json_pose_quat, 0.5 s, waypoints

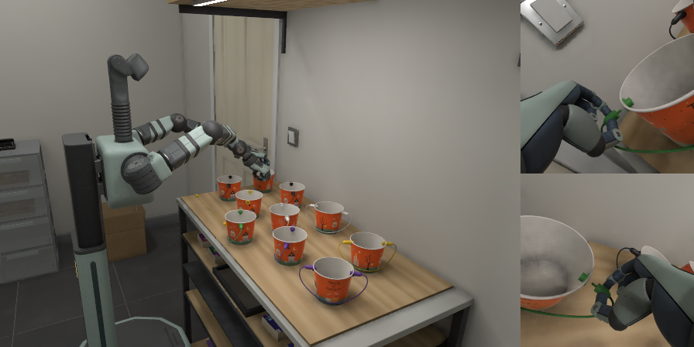R 642 -12 83, 16 20 -97, 79 -61 0, 1, tips 15 28 90, 16 46 92, 6 38 53, -9 36 47. L 732 126 85, 28 -31 -91, -81 43 -40, 1, tips 14 -29 90, 15 -47 92, 5 -38 52, -9 -37 46. Base. Camera -172 -1449 677, 46 83 -32, 88 -48 2
{"right": {"position": [0.642, -0.012, 0.083], "rotation": [0.057, -0.890, -0.438, -0.116], "gripper": 0.001, "thumb": [0.015, 0.028, 0.090], "index": [0.016, 0.046, 0.092], "middle": [0.006, 0.038, 0.053], "ring": [-0.009, 0.036, 0.047]}, "left": {"position": [0.732, 0.126, 0.085], "rotation": [0.042, -0.493, 0.844, -0.210], "gripper": 0.001, "thumb": [0.014, -0.029, 0.090], "index": [0.015, -0.047, 0.092], "middle": [0.005, -0.038, 0.052], "ring": [-0.009, -0.037, 0.046]}, "base": [0.000, 0.000, 0.000]}

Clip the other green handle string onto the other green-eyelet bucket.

{"right": {"position": [0.646, -0.004, 0.084], "gripper": 0.000, "thumb": [0.017, 0.045, 0.081], "index": [0.020, 0.030, 0.081], "ring": [-0.009, 0.037, 0.047]}, "left": {"position": [0.727, 0.118, 0.085], "rotation": [0.043, -0.500, 0.839, -0.210], "thumb": [0.016, -0.045, 0.081], "index": [0.019, -0.030, 0.080], "middle": [0.006, -0.037, 0.053]}}
